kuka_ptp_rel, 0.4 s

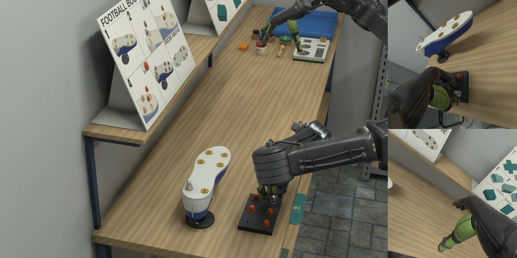R joints 102 52 -66 112 -103 99 -124, 469 -214 361, 0 0 -100, 100 0 0, 96, tips 15 -12 123, 21 106 124, 4 106 125, -13 107 122, -28 104 102. L joints 78 31 -107 129 42 -107 137, 370 130 41, 0 0 -100, -81 -59 -1, 24, tips 15 -27 124, 24 -67 125, 6 -66 125, -10 -40 66, -21 -39 59. Torso joints 406. Base. Camera 21 1531 1074, 34 -80 -49, -92 -39 0

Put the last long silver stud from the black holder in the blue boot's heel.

L: PTP_REL {A1 -1.23, A2 -0.15, A3 -0.92, A4 -1.05, A5 -1.69, A6 0.85, A7 0.08}
L: GRIP(24.5)
